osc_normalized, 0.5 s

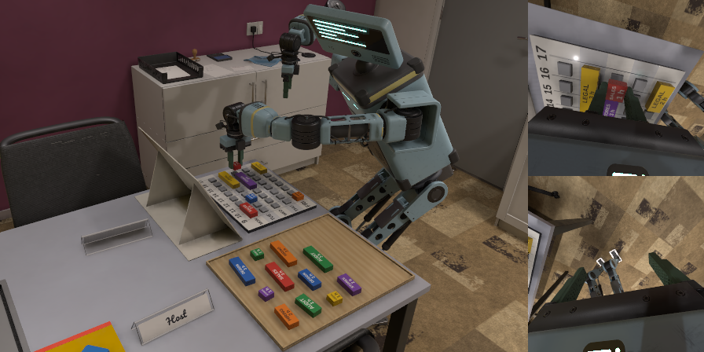R 335 -333 229, 0 1 -100, -35 -94 -1, 110. L 605 -6 61, -1 0 -100, -92 -40 1, 30. Base. Camera 839 1611 945, -18 -85 -50, -98 19 4

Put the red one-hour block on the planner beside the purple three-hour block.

[0.000, 0.000, 0.000, 0.000, 0.000, 0.000, -1.00, 0.011, -0.026, -0.061, -0.001, 0.000, 0.015, 0.64, 0.000, 0.000, 0.000]
